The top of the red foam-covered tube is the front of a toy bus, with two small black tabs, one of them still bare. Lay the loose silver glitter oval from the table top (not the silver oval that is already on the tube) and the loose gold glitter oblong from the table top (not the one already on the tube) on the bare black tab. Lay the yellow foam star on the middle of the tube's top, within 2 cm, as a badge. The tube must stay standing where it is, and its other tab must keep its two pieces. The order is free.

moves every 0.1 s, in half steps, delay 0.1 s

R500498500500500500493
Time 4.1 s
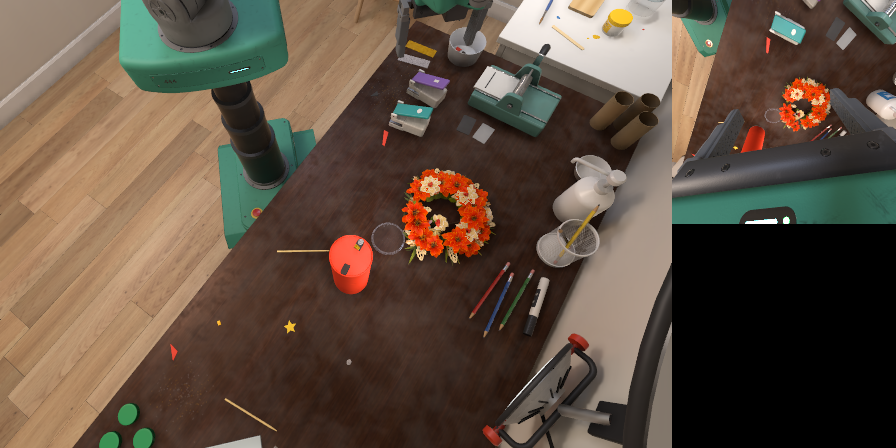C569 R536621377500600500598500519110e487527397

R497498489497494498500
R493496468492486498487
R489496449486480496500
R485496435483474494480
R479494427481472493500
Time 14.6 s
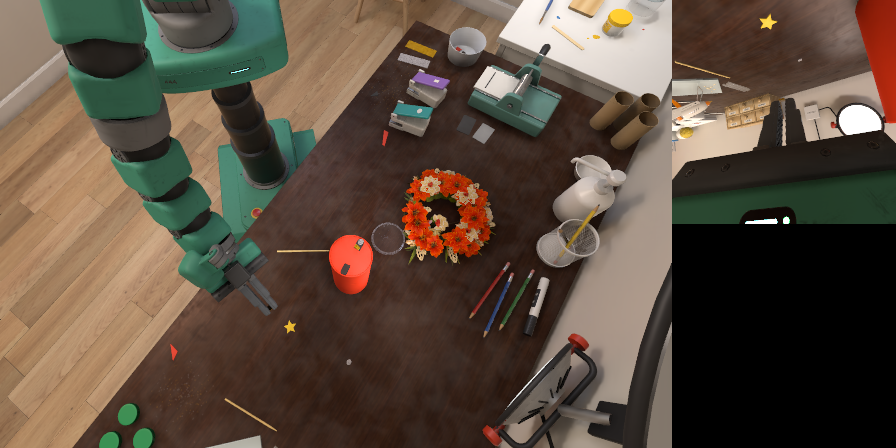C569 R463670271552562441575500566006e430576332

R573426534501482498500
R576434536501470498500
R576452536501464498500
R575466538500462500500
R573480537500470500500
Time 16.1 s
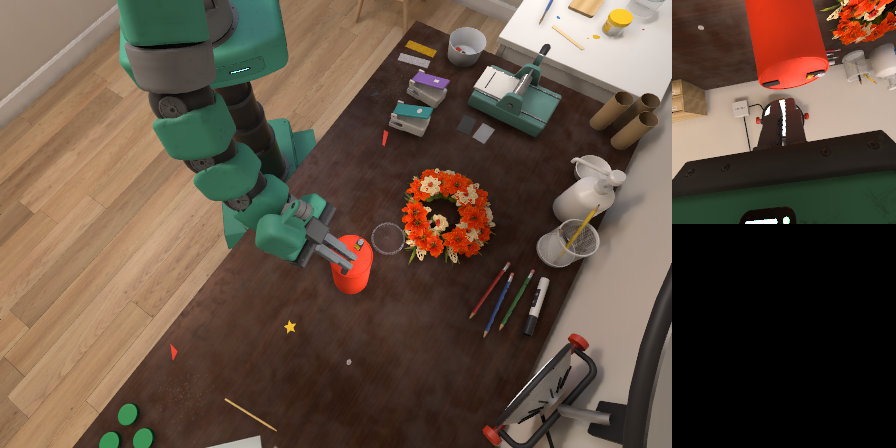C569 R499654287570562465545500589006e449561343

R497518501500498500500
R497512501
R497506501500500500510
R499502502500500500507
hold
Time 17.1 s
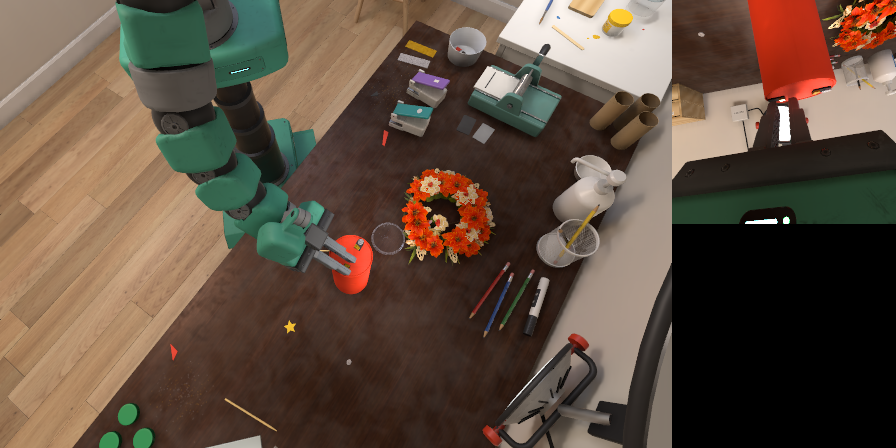C569 R499658287571562466543500590013e448566340

R500470453
R500500418499500497508
R501528409
R500548418498500496500
R500566430496494495500
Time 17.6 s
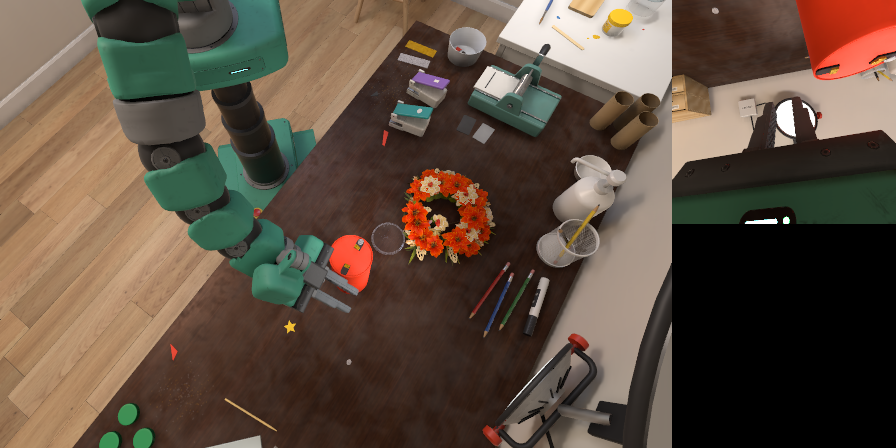C569 R499657269571562467543499590021e444569331

R498574438496490495500
R498572445496486495500
R499568451496484495500
R499570455498484496500e468600441
R501572463498484496500
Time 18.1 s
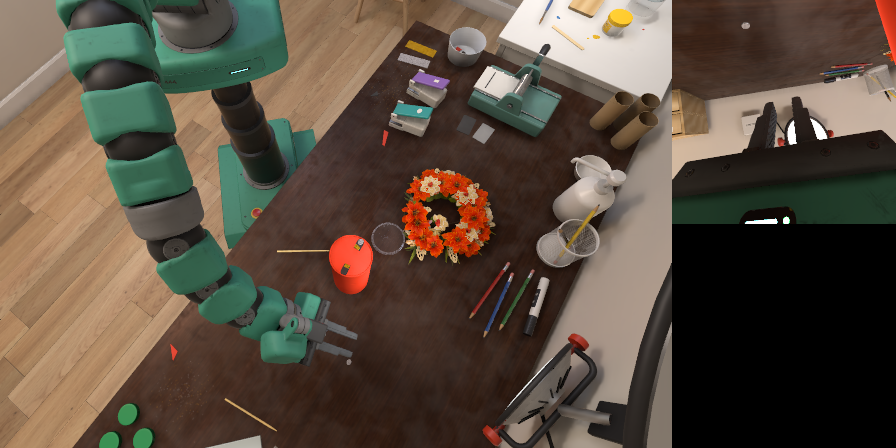C569 R499677253576560476530500595021e434595312

R498578473498486496500
R492578481498492496500
R501568494
R501550498
R500532500e512526500
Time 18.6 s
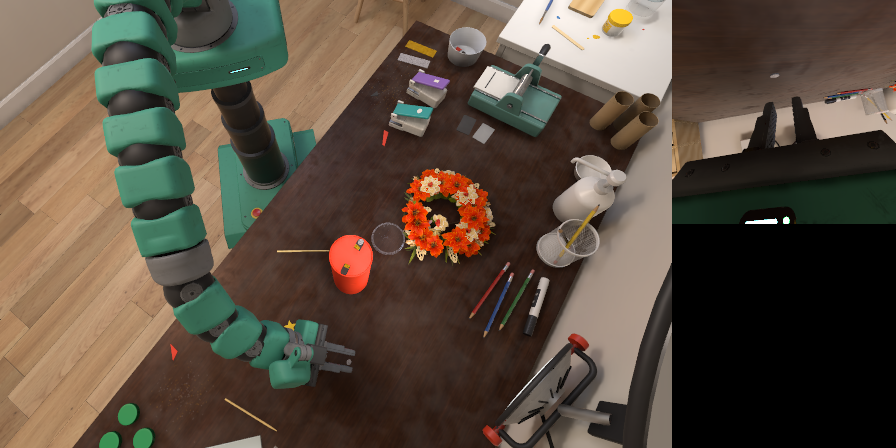C569 R499698247579559484521499598021e429622303

R500512500
hold
hold
hold
hold
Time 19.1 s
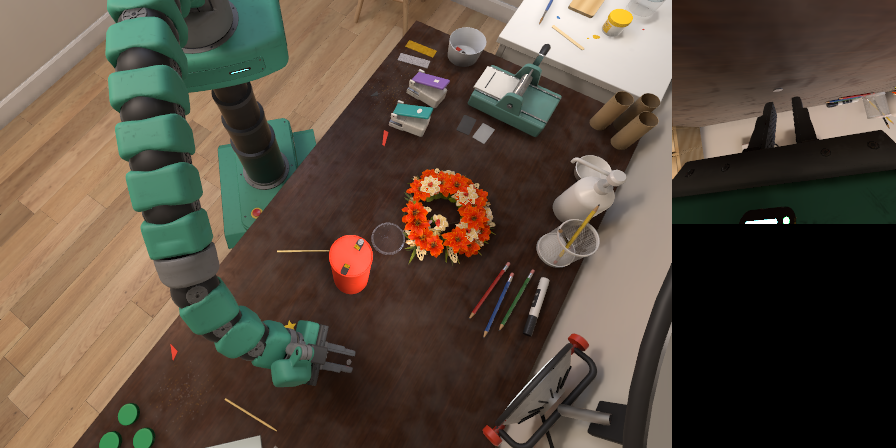C569 R499701247579559483522500598021e431625303

R501508498500498500500
R502518497
R504518498
R502510504
R501504503
